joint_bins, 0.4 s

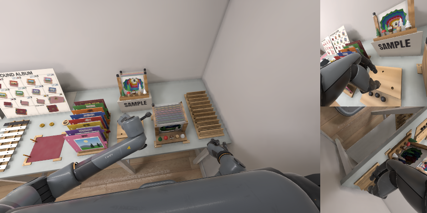R joints -51 26 -18 120 -35 -29 -50, 300 -360 107, 56 -72 -40, 41 66 -62, 15, tips 16 31 123, 25 63 124, 6 62 124, -13 40 66. L joints 16 32 -62 107 -9 -91 111, 470 107 121, 9 -8 -99, -75 -66 -1, 11, tips 17 -27 123, 25 -65 125, 6 -44 75, -13 -40 66. Torso joints 832. Base. Head -8 55. Camera 121 -10 776, 57 -8 -82, -14 -99 0

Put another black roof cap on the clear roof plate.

128 128 128 128 128 128 128 39 128 128 128 128 128 128 128 128 128 128 128 128 105 125 135 121 118 118 171 29 128 128 128 128 128 128 128 128 128 128 128 128 128 128 128 128 128 128
